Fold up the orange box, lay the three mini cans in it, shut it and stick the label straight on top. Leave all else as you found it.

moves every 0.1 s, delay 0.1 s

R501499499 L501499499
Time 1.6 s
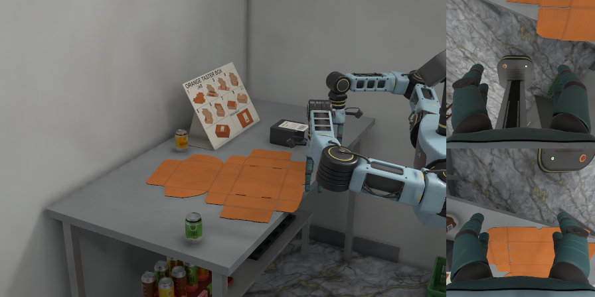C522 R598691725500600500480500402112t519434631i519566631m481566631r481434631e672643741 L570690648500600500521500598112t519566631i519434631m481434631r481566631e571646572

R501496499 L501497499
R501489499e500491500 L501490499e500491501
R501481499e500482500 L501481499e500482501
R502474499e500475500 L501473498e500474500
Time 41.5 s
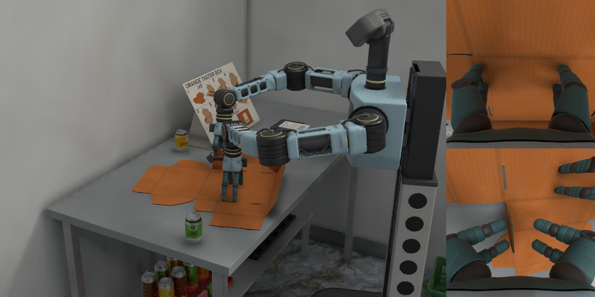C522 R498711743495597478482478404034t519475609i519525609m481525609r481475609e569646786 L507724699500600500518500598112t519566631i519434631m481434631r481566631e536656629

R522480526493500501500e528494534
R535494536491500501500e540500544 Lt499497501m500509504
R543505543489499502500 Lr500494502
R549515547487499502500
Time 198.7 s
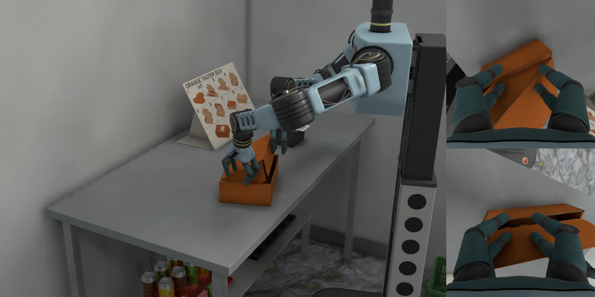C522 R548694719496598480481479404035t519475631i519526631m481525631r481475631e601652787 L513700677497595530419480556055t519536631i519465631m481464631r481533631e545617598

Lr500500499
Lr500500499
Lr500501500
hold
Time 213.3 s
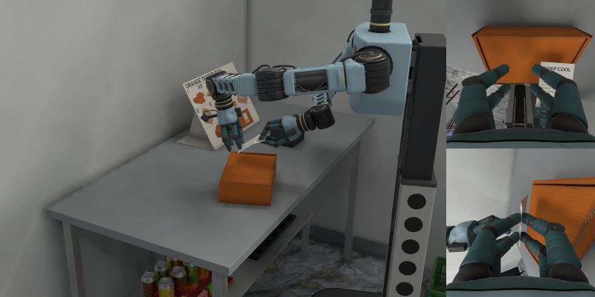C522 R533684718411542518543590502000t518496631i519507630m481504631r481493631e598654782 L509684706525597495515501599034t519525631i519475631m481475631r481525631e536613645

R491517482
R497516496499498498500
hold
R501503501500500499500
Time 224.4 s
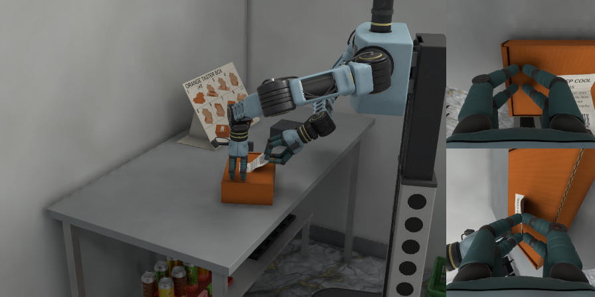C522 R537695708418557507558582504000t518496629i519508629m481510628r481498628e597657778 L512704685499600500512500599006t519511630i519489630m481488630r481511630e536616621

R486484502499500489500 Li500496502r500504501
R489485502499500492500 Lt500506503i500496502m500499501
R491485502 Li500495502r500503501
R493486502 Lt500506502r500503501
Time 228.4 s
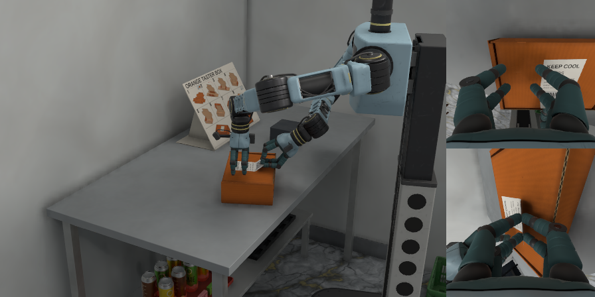C522 R534701710422562509561578490000t518496629i519507629m481510628r481498628e599658777 L513700694499600500511500599042t519529631i519471632m481475631r481525631e535615625

L515503550t500498500
Rr500510495 L512508538
L509512525
L504514512
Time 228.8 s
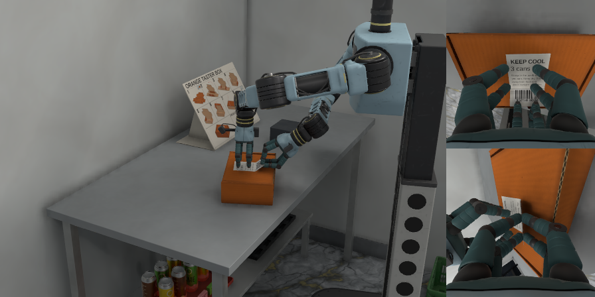C522 R535701710422562509561578489000t518496629i519507629m481510628r481498628e599658777 L518701709500600499511501599036t519526631i519474632m481475631r481525631e536618640

L502513504
L501511500
L501509499i500501499
L501509498
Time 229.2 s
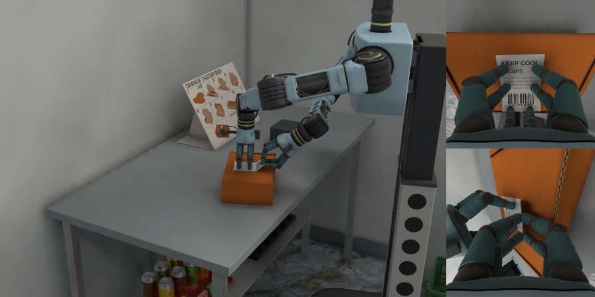C522 R535701710422562509561578490000t518496629i519507629m481510628r481498629e599658777 L518704712499600500511500599035t519525631i519474631m481474631r481525631e537620644

L500509498
Li500502500r500501500
hold
Lt500502501i500503501
hold
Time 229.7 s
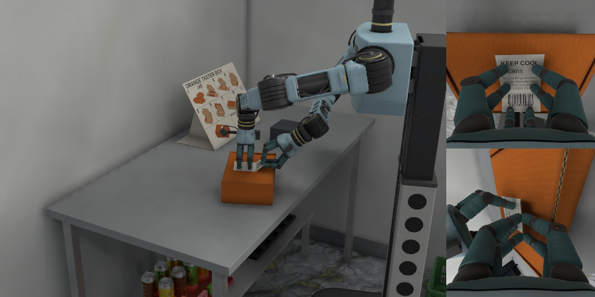C522 R535702710422562509561578490000t518496629i519507629m481510628r481498629e599658777 L518704712498600500511500599036t519525631i519473631m481475631r481525631e537620643

Rt500504498i500492496m500495498r500505497 Lr500501501
R499499500t499500500i500499500m500499500r500500499
R499498500t500498500i500502500m500502500r500498500 Lt500502501
R500497500t500496500i500504500m500504500r500496500 Lr500502500
R501496499t500491500i500508500m500508500r500490501 Li500504500
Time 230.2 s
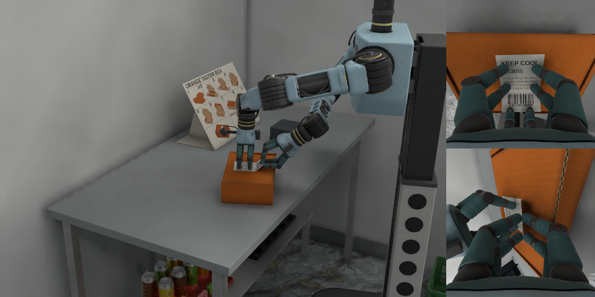C522 R535701710422562509561578490000t518494629i519509630m481512629r481496629e599658777 L518704712498600500511500599035t518525631i519473631m481475631r481525631e537620643

R503496499t500491502i500509501m500509502r500488502
R506497499t500493502i500508501m500504502 Li500504501m500499501
R508498498t500496501i500505500m500499501 Lr500501501
R509499498i500503499m500498501r500497501 Lt500503502
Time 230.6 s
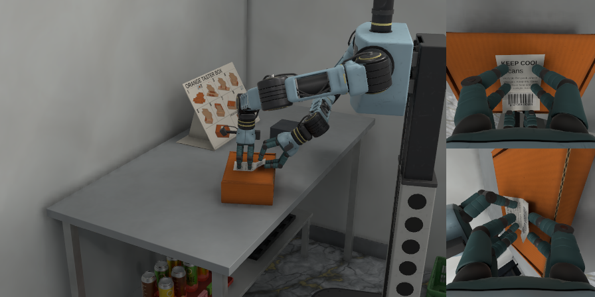C522 R535700710422562509561579490019t518485631i519520632m481519630r481485630e599658778 L518704712498600500511500599035t518525631i519474631m481475631r481526631e537620643

Ri500501499
Ri500498499 Lm500498500r500500501
Ri500496500 Li500504500r500499500
Ri500496500 Lt501503501
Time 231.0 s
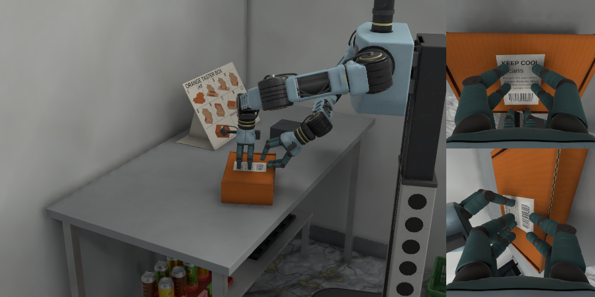C522 R537700709422562509561579490021t518484631i519521631m481517631r481484631e600658778 L518704712498600500511500599035t518525632i519474632m481474631r481526632e537620643

Ri500497500 Lm500500499
Lm500501500
Lm500501500
Lt500503500
R499501501 Lr500499499
hold
Li500504500
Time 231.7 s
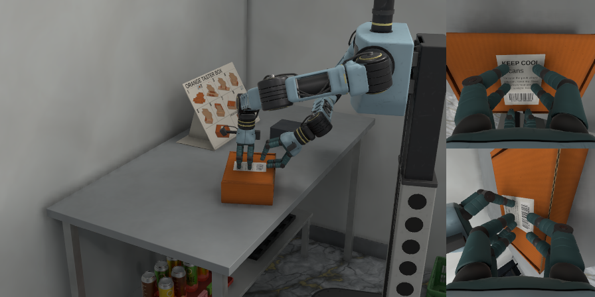C522 R537700709422562509561578490017t518484631i519517631m481517631r481483631e600658778 L518704711498600500511500599035t519526631i519475631m481474631r481526631e537620643

hold
Lt501502501
hold
R500499503
R506493514500498500500 L501508500500500499500t500501501
R512487527500495499500 L501506500r500500501
R516483539500493499500 L501504500i500503500
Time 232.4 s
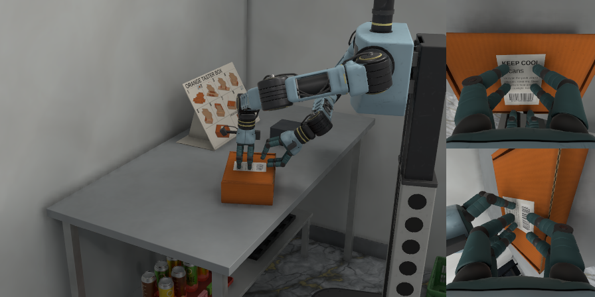C522 R538699711422562508561578490017t518484631i519517631m481517631r481483631e601658779 L518704711497600500511500599035t519526631i519475631m481475631r481525631e537620644

R516481545501492498500 L503502500500500499500
R512481554501491498500 L511503499500500500500r500501500
R506481562501490498500 L520503498
R495484567501489498500 L526503496
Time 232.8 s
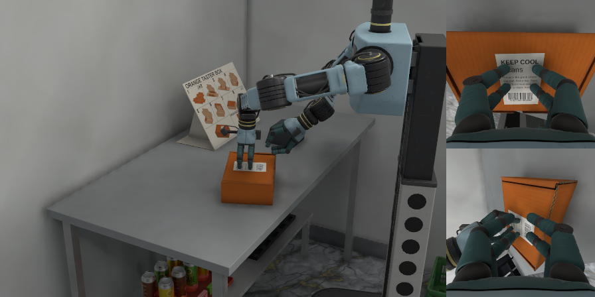C522 R542693727423564501564577497017t518484631i519517631m481517631r481483631e607648795 L519704712497600500511500599033t519525631i519476631m481474631r481525631e537620643

R486487568501488497500 L527503495t500502501e499498497
R477490568502489497500 L523503495500500500500i500499500r500501500
R475492565502490497500 L518503495i500498500
R481494546501493499500 L514504496i500497500
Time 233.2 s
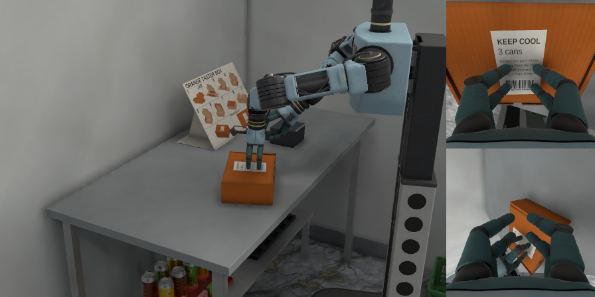C522 R537689749426566491566575507017t518484631i519517631m481517631r481483631e619628811 L527704711496600500511500599034t519527632i519477631m481475631r481526631e536619641

R490496525 L510504497499500500500
L506505497t500499499
L504506497m500499500
hold
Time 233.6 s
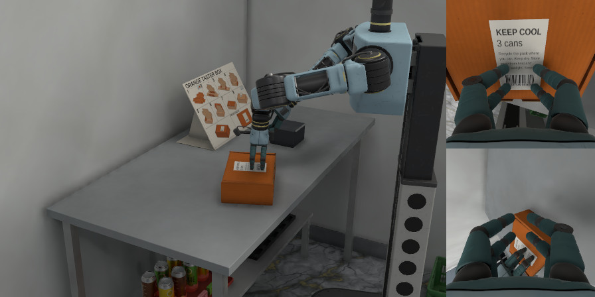C522 R534688759427567488566574510017t518484631i519517631m481517631r481483631e623620814 L529705711496600500510500599036t519527631i519475631m481475631r481526631e536618641

L502506497t499499500r500500501
hold
Lm500499501
hold
Lt500499500
Lm500498501
R501499498
R501499497
R501498497
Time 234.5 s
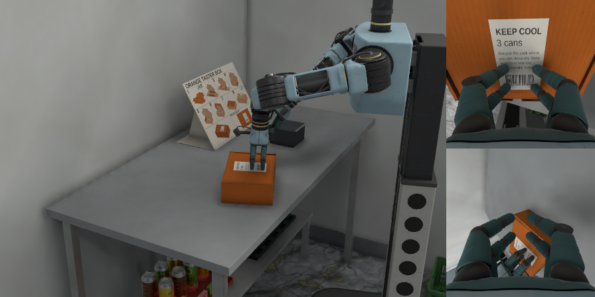C522 R534688758427567488566574510017t518484631i519517631m481517631r481483631e623620814 L529705711497600500510500599035t518526631i519474631m481475631r481526631e536619641

R501499498
hold
hold
L503493497499500499500
L502481497499500498500
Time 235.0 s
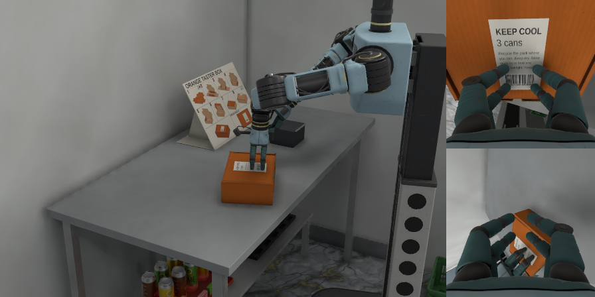C522 R534688758427567488566574510017t518484631i519517631m481517631r481483631e623620814 L529705711497600500510500599035t518526631i519474631m481475631r481526631e536619641

L500470493500500498500r500500501
L497466486500500498500m500501500
L492468471r500500499
L486471455
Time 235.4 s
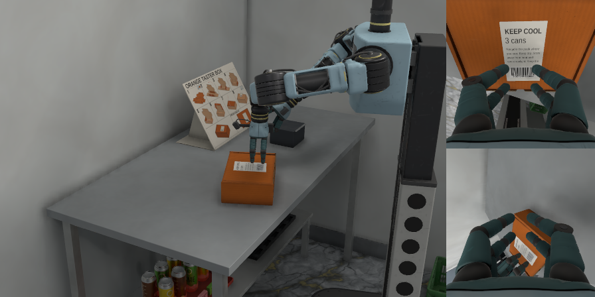C522 R534688758427567488566574510017t518484631i519517631m481517631r481483631e623620814 L529696708499600500510500599035t518525631i519474631m481474632r481526632e535615638

L479474437
L473477422
L468480406
L466483400e526482421
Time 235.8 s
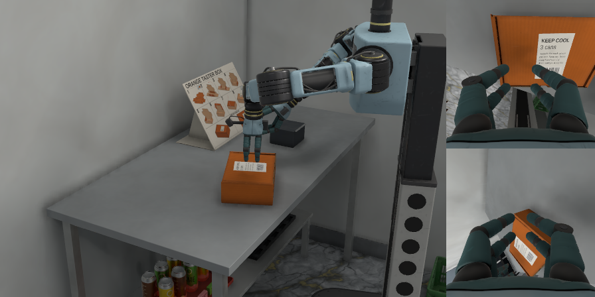C522 R534688758427567488566574510017t518484631i519517631m481517631r481483631e623620814 L522687688499600500510500599035t518525631i519474631m481474632r481526631e535608620

L475488424e524488442
L487494457
hold
hold
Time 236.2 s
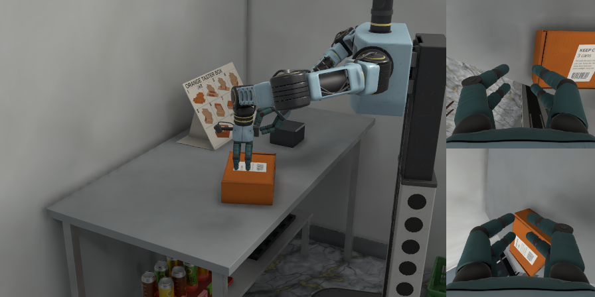C522 R534687758427567488566574511017t518484631i519517631m481517631r481483631e623620814 L515683665499600501510499599035t518525631i519474631m481474632r481526631e543604598

hold
hold
R503494500t500487500i500512500m500512500r500487500 L505495497t500512500i500488500m500488499r500512500
R505489501t500484500i500515500m500515500r500484500 L508491495t500513500
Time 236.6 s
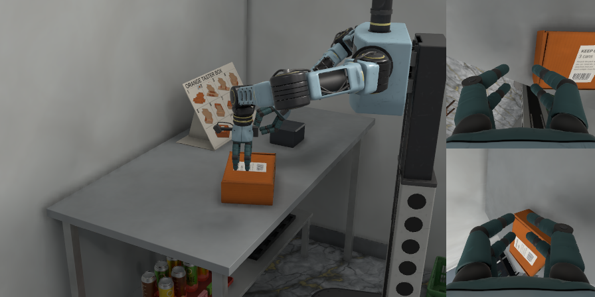C522 R534688758427567488566574510018t518483631i519517631m481517631r481483631e623620814 L514684665500600500510500599035t518525631i519474631m481474632r481526631e543604598

R506486503r500487500 L510487494
R506485503 L510486494i500495500m500495500r500505500
R505485503 L511486494
R505484503 L511487494
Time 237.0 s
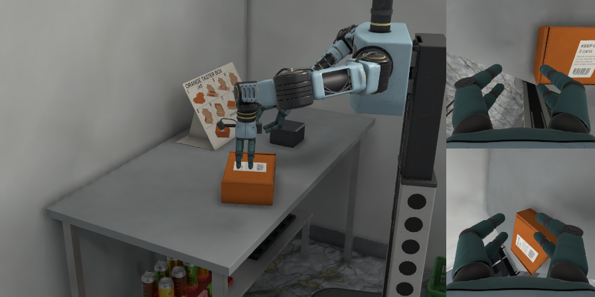C522 R535683759427567488566574510047t518468631i519531631m481531631r481469631e625617815 L517680663499600500510500599059t518538631i519463631m481463631r481537631e545603595

R505485503 L511487493
R506484503 L510486494
R506485504 L511486494
R506485503 L510487494
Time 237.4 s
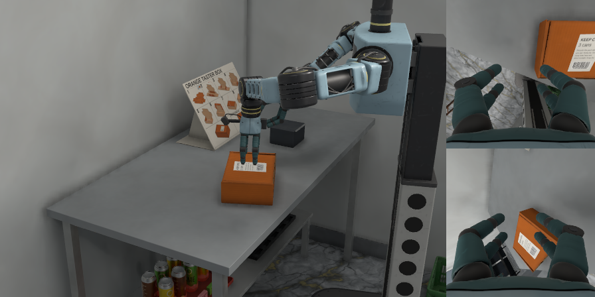C522 R537678760427567488566574510048t518468631i519532631m481532631r481468631e628614816 L521675661499600500510500599059t518538631i519462631m481462631r481538631e547601592

R504490502 L508491495
hold
R501498500
hold
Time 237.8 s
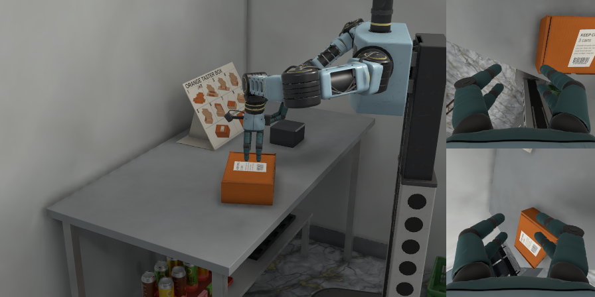C522 R538675761427567488566574510048t518468631i519532631m481532631r481468631e631611816 L523672660499600500510500599059t518538631i519462631m481462631r481538631e549600590

hold
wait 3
R501499501
hold
hold
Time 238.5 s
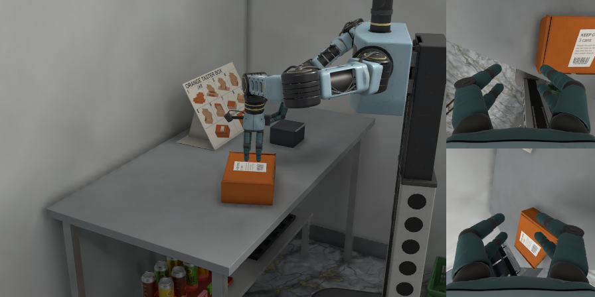C522 R538675761427567488566574510048t518468631i519532631m481532631r481468631e631611816 L523672660499600500510500599059t518538631i519462631m481462631r481538631e549600590

hold
hold
hold
hold
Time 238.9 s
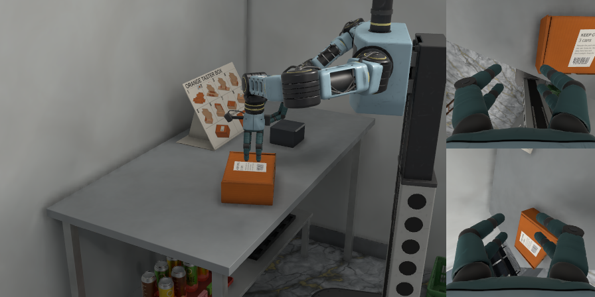C522 R538675761427567488566574510048t518468631i519532631m481532631r481468631e631611816 L523672660500600500510500599059t518538631i519462631m481462631r481538631e549600590

hold
hold
hold
hold
